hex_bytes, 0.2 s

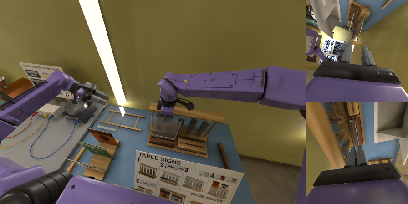R 68 434 289, 3 100 -1, -20 0 -98, 7. L -258 398 385, 85 53 -9, 4 11 99, 30. Base. Camera 1474, 0 73 68, 100 0 0

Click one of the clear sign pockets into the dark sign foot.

800800800800800800FFF800800800800800800AD2800800800
